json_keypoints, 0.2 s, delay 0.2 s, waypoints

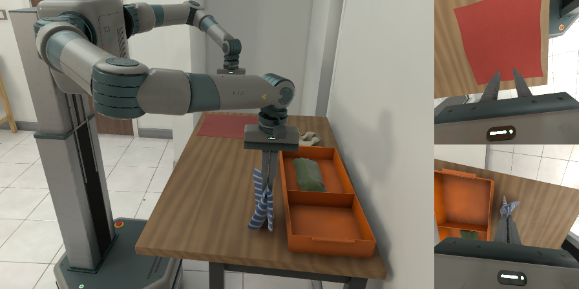R 662 -369 130, -1 0 -100, -100 -3 1, 3. L 487 389 82, 0 -5 -100, -100 0 0, 36. Base. Camera 639 -1117 625, -13 88 -45, 99 14 -1
{"right": {"points": [662.7, -368.8, 250.1, 673.3, -368.2, 130.0, 650.2, -369.0, 130.2]}, "left": {"points": [487.3, 395.2, 201.4, 459.2, 389.2, 81.6, 515.4, 389.1, 81.6]}, "base": [0.0, 0.0, 0.000]}

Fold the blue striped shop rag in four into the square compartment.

{"right": {"points": [705.7, -371.6, 232.4, 715.2, -371.3, 112.3, 694.6, -371.8, 112.4]}, "left": {"points": [486.9, 394.6, 201.7, 458.8, 388.6, 81.9, 515.0, 388.5, 81.8]}, "base": [0.0, 0.2, 0.000]}
